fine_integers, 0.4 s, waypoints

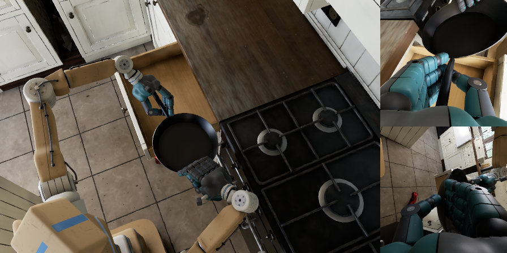R 496 184 885, -45 77 -45, 18 57 80, 6, tips 0 -20 180, 43 12 183, 14 12 184, -14 12 183, -43 12 183. L 507 487 882, 41 -62 -67, -91 -35 -24, 0, tips 0 16 176, 43 2 181, 14 2 182, -14 2 182, -43 2 181. Camera 383 -204 2164, 13 41 -90, 92 -38 -4
49607,18444,88495,827,-23170,-12599,625,0,-1969,17984,4273,1236,18349,1424,1242,18351,-1425,1233,18347,-4273,1234,18348,50747,48728,88213,21048,-16094,11204,0,0,1635,17599,4273,157,18149,1424,153,18151,-1425,155,18150,-4273,160,18148

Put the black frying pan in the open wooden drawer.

49217,17835,84950,1017,-23113,-12499,0,0,-1197,17757,4273,876,18215,1424,894,18230,-1424,867,18192,-4273,894,18230,49870,47813,85130,21015,-15821,11297,0,0,524,17168,4273,650,17933,1424,648,17934,-1424,650,17932,-4273,652,17931
